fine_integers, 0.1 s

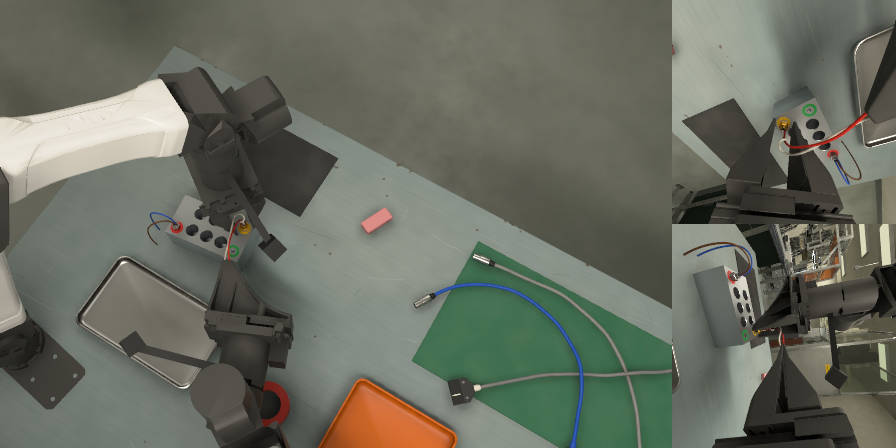R 305 120 116, 83 54 -11, 9 6 99, 0. L 372 160 64, 0 0 -100, -90 43 0, 22. Camera 198 -151 962, 27 23 -94, 64 -77 0
30481,11975,11637,9346,17205,15405,0,37213,16032,6397,16766,-26552,-19,2194

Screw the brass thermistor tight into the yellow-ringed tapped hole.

30476,11976,11636,9344,17206,15406,0,37234,16081,6445,20962,-23322,-90,2194
